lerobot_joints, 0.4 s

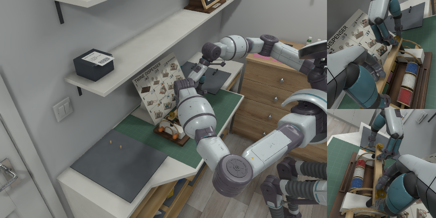R joints 127 14 -82 92 95 -60 -5, 682 253 163, 0 3 -100, 13 99 3, 18, tips 20 38 153, 34 77 154, 9 77 154. L joints 106 88 -59 117 98 -63 -6, 628 422 163, 1 -1 -100, -82 57 -1, 45, tips 21 -25 153, 33 -90 155, 9 -91 154. Torso joints 291. Base. Camera -92 1229 1034, 57 -53 -63, -69 -73 -1
{"right_j1.pos": 127.3, "right_j2.pos": 13.9, "right_j3.pos": -82.2, "right_j4.pos": 92.5, "right_j5.pos": 95.0, "right_j6.pos": -59.6, "right_j7.pos": -4.5, "right_grip.pos": 15, "right_thumb_x.pos": 20.2, "right_thumb_y.pos": 38.5, "right_thumb_z.pos": 152.7, "right_index_x.pos": 34.1, "right_index_y.pos": 76.8, "right_index_z.pos": 154.4, "right_middle_x.pos": 9.0, "right_middle_y.pos": 77.2, "right_middle_z.pos": 154.3, "left_j1.pos": 105.5, "left_j2.pos": 88.0, "left_j3.pos": -58.6, "left_j4.pos": 117.1, "left_j5.pos": 98.2, "left_j6.pos": -62.8, "left_j7.pos": -5.9, "left_grip.pos": 38, "left_thumb_x.pos": 21.2, "left_thumb_y.pos": -25.4, "left_thumb_z.pos": 153.4, "left_index_x.pos": 33.5, "left_index_y.pos": -90.5, "left_index_z.pos": 154.7, "left_middle_x.pos": 9.3, "left_middle_y.pos": -90.6, "left_middle_z.pos": 154.1, "t1.pos": 291.5, "forward.pos": 0.0, "left.pos": 0.0, "turn_left.pos": 0.0}

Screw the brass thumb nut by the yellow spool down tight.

{"right_j1.pos": 131.1, "right_j2.pos": 15.0, "right_j3.pos": -86.5, "right_j4.pos": 97.8, "right_j5.pos": 83.4, "right_j6.pos": -57.0, "right_j7.pos": 20.1, "right_grip.pos": 3, "right_thumb_x.pos": 25.1, "right_thumb_y.pos": 63.3, "right_thumb_z.pos": 144.8, "right_index_x.pos": 32.2, "right_index_y.pos": 65.7, "right_index_z.pos": 151.2, "right_middle_x.pos": 8.4, "right_middle_y.pos": 66.3, "right_middle_z.pos": 149.9, "left_j1.pos": 105.4, "left_j2.pos": 87.6, "left_j3.pos": -58.8, "left_j4.pos": 117.1, "left_j5.pos": 97.3, "left_j6.pos": -63.6, "left_j7.pos": -5.8, "left_grip.pos": 38, "left_thumb_x.pos": 21.0, "left_thumb_y.pos": -25.6, "left_thumb_z.pos": 153.4, "left_index_x.pos": 34.5, "left_index_y.pos": -92.6, "left_index_z.pos": 154.7, "left_middle_x.pos": 9.3, "left_middle_y.pos": -91.3, "left_middle_z.pos": 154.9, "t1.pos": 290.8, "forward.pos": 0.0, "left.pos": 0.0, "turn_left.pos": 0.0}
